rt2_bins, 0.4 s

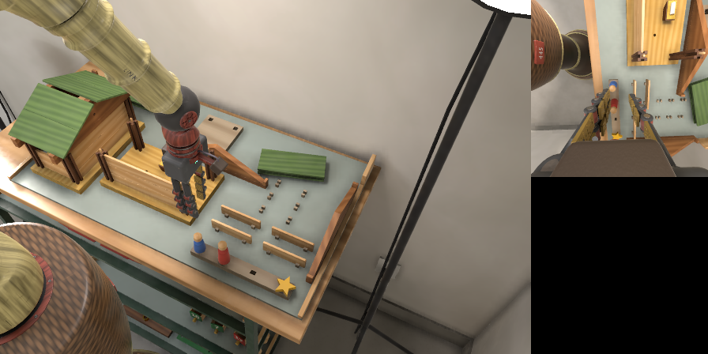R 436 -43 201, 1 1 -100, 96 28 1, 38. Base. Camera 95 -572 1025, 47 43 -77, 68 -73 0

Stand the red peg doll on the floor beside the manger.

0 129 79 87 128 128 128 182 128 128 128
